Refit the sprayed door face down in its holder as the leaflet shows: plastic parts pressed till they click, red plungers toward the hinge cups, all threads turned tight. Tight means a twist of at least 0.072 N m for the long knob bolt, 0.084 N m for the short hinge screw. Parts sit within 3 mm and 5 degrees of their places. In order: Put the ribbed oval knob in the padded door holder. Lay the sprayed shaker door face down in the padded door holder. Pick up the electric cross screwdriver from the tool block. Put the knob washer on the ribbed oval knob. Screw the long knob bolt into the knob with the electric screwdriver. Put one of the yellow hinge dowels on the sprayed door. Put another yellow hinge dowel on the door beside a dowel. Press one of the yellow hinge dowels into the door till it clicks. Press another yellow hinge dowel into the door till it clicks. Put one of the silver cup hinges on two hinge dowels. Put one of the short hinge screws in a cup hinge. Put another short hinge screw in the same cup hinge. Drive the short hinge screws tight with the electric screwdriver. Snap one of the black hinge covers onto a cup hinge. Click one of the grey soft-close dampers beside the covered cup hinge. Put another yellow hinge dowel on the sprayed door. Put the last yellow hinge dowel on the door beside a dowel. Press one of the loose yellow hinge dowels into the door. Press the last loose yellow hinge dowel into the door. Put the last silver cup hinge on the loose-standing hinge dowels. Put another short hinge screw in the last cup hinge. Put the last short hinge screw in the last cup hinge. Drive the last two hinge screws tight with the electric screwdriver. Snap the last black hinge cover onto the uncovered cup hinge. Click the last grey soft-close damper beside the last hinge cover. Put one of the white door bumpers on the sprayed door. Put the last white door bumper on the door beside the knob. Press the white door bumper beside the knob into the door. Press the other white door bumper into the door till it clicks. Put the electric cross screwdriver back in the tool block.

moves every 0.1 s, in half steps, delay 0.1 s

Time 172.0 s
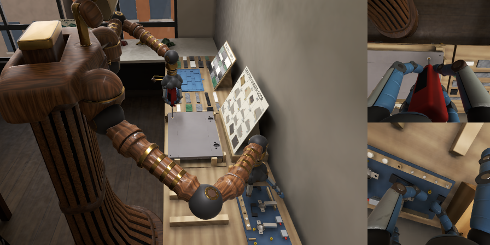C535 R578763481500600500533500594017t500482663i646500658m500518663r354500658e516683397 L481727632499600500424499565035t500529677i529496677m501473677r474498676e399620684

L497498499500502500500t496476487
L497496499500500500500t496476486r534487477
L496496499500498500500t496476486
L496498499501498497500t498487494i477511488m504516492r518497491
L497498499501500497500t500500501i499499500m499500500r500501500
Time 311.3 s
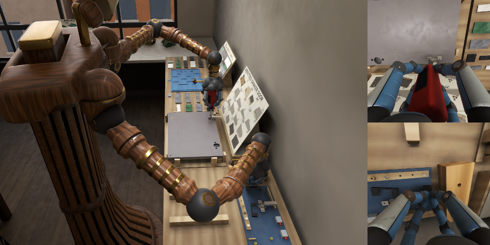C535 R580758492499599517569488571004t500489679i511501680m500513679r489501680e514689399 L542726622499600499428500570035t500529677i530497677m502474677r475498676e454628674

hold
hold
hold
Rr505501497
hold
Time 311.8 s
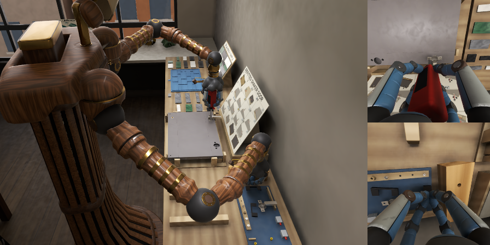C535 R580758492499599517569488571004t500489679i511501680m500513679r489501680e514689399 L542726622499600499428500570035t500529677i530497677m502474677r475498676e454628674

L496506499
Rm501494497
Ri495501497
L497506499
hold
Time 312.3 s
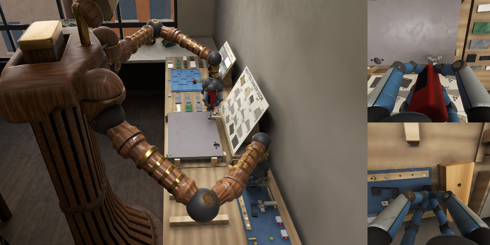C535 R580758492499599517569488571004t500489679i511501680m500513679r489501679e514689399 L542726622500600499428500570035t500529677i530497677m502474677r475498676e454628674

Rt500503498m500494497
L496506499
hold
hold
Rt500499500i500501500m500498500r500501500
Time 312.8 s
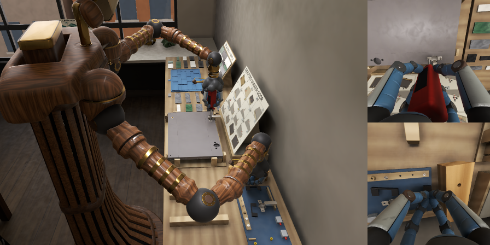C535 R580758492499599517569488571004t500489679i511501679m500513679r489501679e514689399 L542726622500600499428500570035t500529677i530497677m502474677r475498676e454629674

hold
Rm500497499 L497506499
hold
Ri498501499m500496498 Lt499476486i466500480m502535477
L496506499
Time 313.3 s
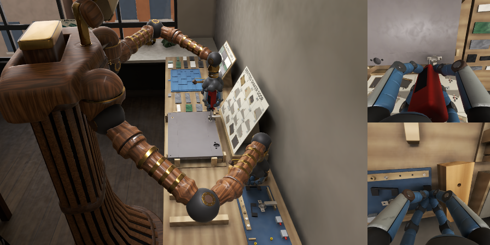C535 R580758492499599517569488571006t500488679i512501680m500514680r488501680e514689399 L542727622500600499428500570035t500529677i530496677m501474677r474498676e454629674

Rt500506494i488501491m501486490r512501491
Rt500516487i473501479m501472478r527501479
Rt500518485i470501475m500469474r530501475 Lt499476486i467503480m505535477r535497477
Rt500511492i480501485m500478484r520501485 L498506501t499476486i468504481r536495476
Rt500504496i489501492m500487491r511501492 Lt499476486i469507482m510535477r536492476
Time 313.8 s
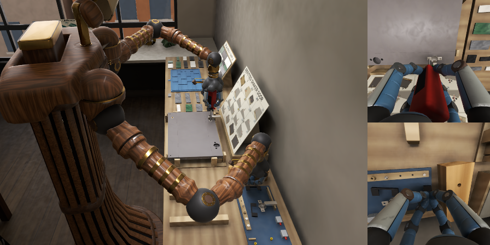C535 R580758492499599517569488571001t500490675i509500677m500511677r491501676e514689399 L541727622500600499427500569035t500529677i528493676m496474676r473502677e454629674

Rt500498500i498500498m499497497r502500498 Lt498476486i470510482r536490476
Rt500496502i502500501m499500500r498500501 Lt498476486m512535477
Lt498476486i470511482r536489476
Rt500499501 Lt498476486m513535477r536488476
Rt500505497i493501495m499492495r507501495 Lt498476486i470512482
Rt500516491i478501485m499477484r522501485 Lt498476486r536487475
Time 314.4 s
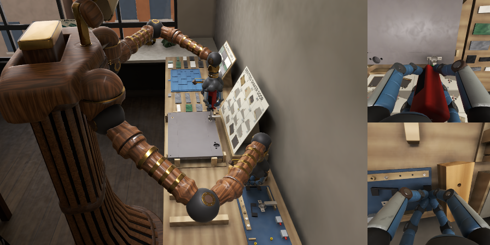C535 R580758492499599517569488571007t500486677i512500677m500513678r488500677e514689399 L542727623500600499427500568035t500529677i527492676m496474676r473502677e454629674

Rt500524483i467501472m499466471r533501472 L496508499t498476486i470513481m514535476
Rt500518489i474500480m499473479r526501480 Lt498476486i470514481r536486475
Rt500511493i483500488m500481487r517500488 Lt498476486
Rt500505497i491499494m500490493r509500494 Lt498476486i470515481m515535476r536485475
Rt500499500i500499500m501499499r500499500 Lt498476486
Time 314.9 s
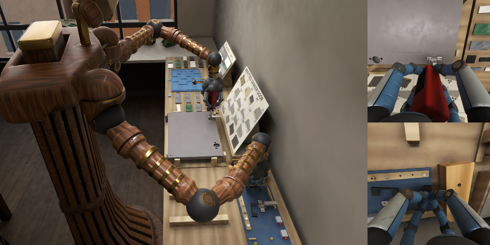C535 R580758492499599517569488571001t500490675i510500675m500511675r490500675e514689399 L542727623500600499427500568035t500528677i528493676m497474676r474501676e454629674

Rt500497502i503499502m501502501r497499502 Lt498476486i469516481r536485475
Rt500498501r497499501 Lt498476486r536485474
Lt497476486i469516481m515535476r536484474
Rt500505497i492500495m501492495r509499495 Lt497476486i469517481
Rt500517490i478500484m501477484r525500484 Lt497476486r536484474
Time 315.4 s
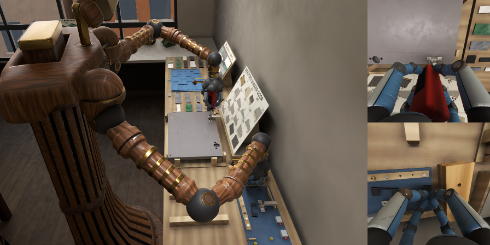C535 R580758492499599517569488571007t500486677i513500677m501513677r487500677e514689399 L542727623500600499426500568035t500528677i528494676m498474676r474500676e454629674

Rt500519488i474500480m501474480r528500480 L495504498500504500500t497476486m515535476r536484474
Rt500512493i484500489m500484489r518500489 L495498498500498500500t497476486r536483474
Rt500505497i493499495m500493495r509500495 L495494498501490502500t497476486i468517480
Rt500498501i501499501m499502501r500500501 L495494498500482500500t497476486
Rt500497501i503499502m500503502r498500502 L495496498500482500500t499487494i481505491m504519490r520494489
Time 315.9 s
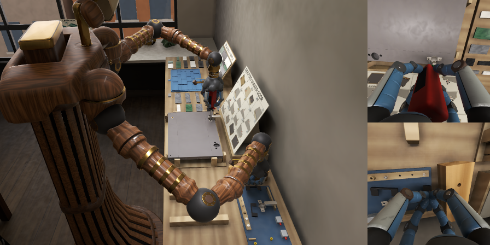C535 R580758492499599517569489571003t500489676i511499675m501511675r490500676e514689399 L542727623499600499421500561035t500529677i530497677m502474676r475498676e454629674

L495496498500488500500t500499500i498498500m497500500r499502501
L495496498502492499500t500501500i498497499m496499500r497504501e511496494
Rt500506497i492500496m499492496r508500495 L497498499502496499500t500501499i498498499m496499500r497503500
Rt500517490i477500485m499476485r523500484 L499500498500498500500t500501499i500499499m499499499r498502499
Rt500519488i473500481m499473481r527500480 L499500498500498500500t500501499r498501499
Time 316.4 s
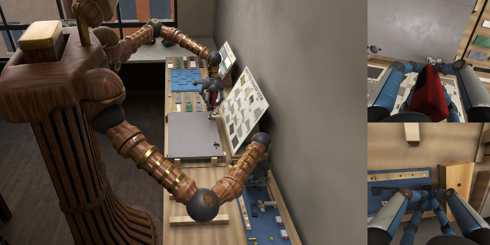C535 R580758492499599517569488571005t500488676i511499676m501512676r490500676e514689399 L541726623499600499414500552040t500532677i532496678m500472677r472498677e454628674

Rt500512493i483500489m500483489r517500489 L497498499500498500500t500493498i488504495m500511496r510501496
Rt500505498i492501496m500492496r508500496 L497498499500498500500t500482492i473505486m500525487r525501487
Rt500499501i501501501m500501501r499499501 L497496499500496500500t500475487i463504478m500535479r535501479
Rt500499501i501501501m500501501r499499501 L497492499t500475486i465502478m500532479
Rt500499500 L497490499500494500500i465502479m500531480
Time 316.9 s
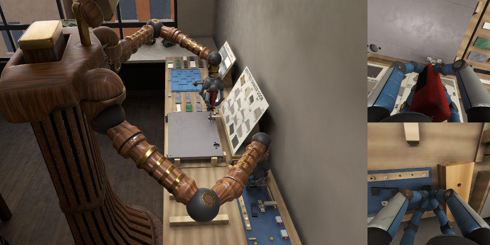C535 R580758492499599517569488571006t500487677i512499677m501512677r489500677e514689399 L541726623499600499413500549035t500530677i529497676m500475675r474500676e454628674

L499492498500490500500
Rt500501499 L497494499500490500500
Rm501499499 L497494499500490500500
L497494499500488500500
Ri499501499m501498499 L497496499500488500500
